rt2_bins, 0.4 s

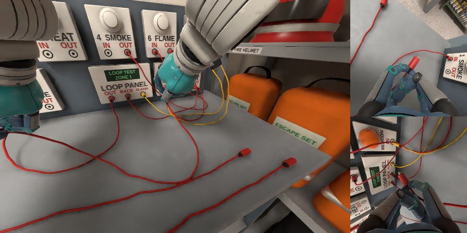R 471 24 136, 64 38 -67, -77 32 -55, 0, tips 0 24 80, 8 0 124, 0 -5 97, -8 0 124. L 334 309 112, 2 60 -80, -5 80 60, 0, tips 0 -23 79, 8 0 123, 0 6 96, -8 0 123. Base. Head 0 32. Camera 166 0 246, 85 0 -53, 0 -100 0

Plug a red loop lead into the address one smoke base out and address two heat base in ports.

0 128 128 128 128 128 128 255 128 128 128 128 128 128 128 128 128 128 128 128 128 128 128 128 128 128 255 128 128 128 128 128 128 128 128 128 128 128 128 128 128 128 128 128
